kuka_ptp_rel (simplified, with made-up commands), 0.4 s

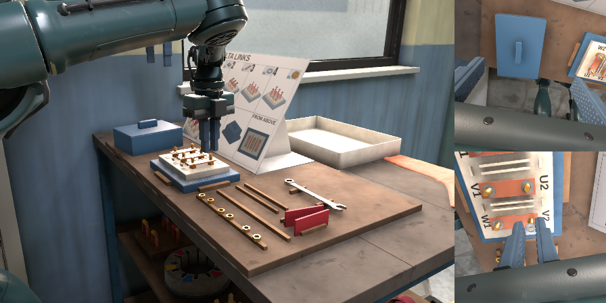R joints 102 3 -112 73 -72 74 -31, 494 28 93, 0 -1 -100, 99 12 0, 15. L joints 107 52 -88 84 -81 106 -147, 498 321 266, 0 0 -100, 0 -100 0, 110. Torso joints 388. Base. Camera 79 -711 355, 50 81 -31, 85 -53 0

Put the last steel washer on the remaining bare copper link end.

R: PTP_REL {A1 -0.34, A2 0.08, A3 -0.14, A4 0.11, A5 -0.31, A6 -0.62, A7 0.06}
R: GRIP(10.8)
